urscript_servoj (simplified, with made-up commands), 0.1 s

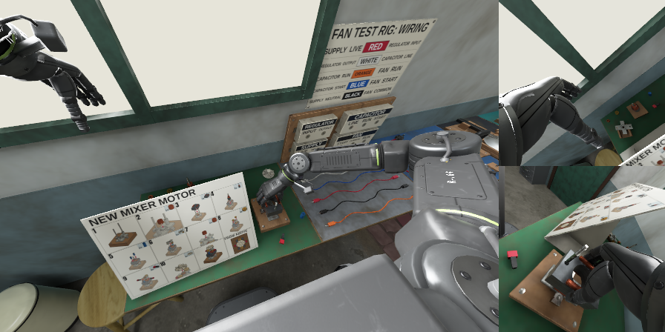R joints 82 62 -114 108 114 -39 -65, 405 -198 893, -2 0 -100, 1 100 0, 52, tips 12 5 105, 17 70 105, 4 70 105, -10 70 102, -24 70 92. L joints 149 44 -124 110 100 -68 59, 500 177 1287, 0 0 -100, -100 0 0, 81, tips 13 10 103, 18 -89 104, 3 -90 105, -11 -90 102, -24 -88 86. Torso joints 791. Base. Camera 130 -25 1459, 63 -20 -75, -31 -95 0
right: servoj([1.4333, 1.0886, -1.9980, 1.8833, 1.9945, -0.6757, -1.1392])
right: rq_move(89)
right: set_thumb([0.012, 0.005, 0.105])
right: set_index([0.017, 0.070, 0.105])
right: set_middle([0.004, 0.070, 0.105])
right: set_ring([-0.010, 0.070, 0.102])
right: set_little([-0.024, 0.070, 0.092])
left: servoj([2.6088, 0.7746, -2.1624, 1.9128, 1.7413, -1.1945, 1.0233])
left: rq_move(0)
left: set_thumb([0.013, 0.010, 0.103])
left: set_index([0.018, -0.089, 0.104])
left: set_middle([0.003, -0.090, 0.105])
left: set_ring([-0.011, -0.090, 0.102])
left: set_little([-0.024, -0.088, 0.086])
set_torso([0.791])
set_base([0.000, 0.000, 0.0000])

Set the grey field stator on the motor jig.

right: servoj([1.4278, 1.0864, -1.9970, 1.8790, 1.9921, -0.6722, -1.1416])
right: rq_move(137)
right: set_thumb([0.011, 0.021, 0.104])
right: set_index([0.017, 0.062, 0.104])
right: set_middle([0.004, 0.066, 0.104])
right: set_ring([-0.010, 0.068, 0.102])
right: set_little([-0.024, 0.069, 0.092])
set_base([0.000, 0.000, 0.0001])
